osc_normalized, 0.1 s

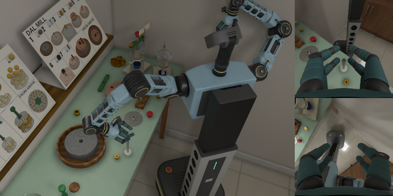R 342 -180 421, 0 0 -100, 9 -100 0, 65, tips 19 -41 131, 19 41 131, -19 40 131, -19 -41 131. L -20 466 179, 1 -82 -58, -100 -1 0, 20, tips 19 19 130, 19 -17 130, -19 -18 131, -19 18 131. Base. Camera -866 666 1386, 64 -22 -73, -27 -96 4

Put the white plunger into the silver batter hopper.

[0.000, 0.000, 0.000, 0.000, 0.000, 0.000, -0.17, 0.000, 0.000, 0.000, 0.000, 0.000, 0.000, 0.000, 0.000, 0.000, 0.000, 0.000, 0.000, -0.002, 0.000, -0.006, 0.000, 0.000, 0.000, 0.75, 0.000, 0.000, 0.000, 0.000, 0.000, 0.000, 0.000, 0.006, 0.002, 0.000, -0.008, 0.002, 0.000, 0.000, 0.000]
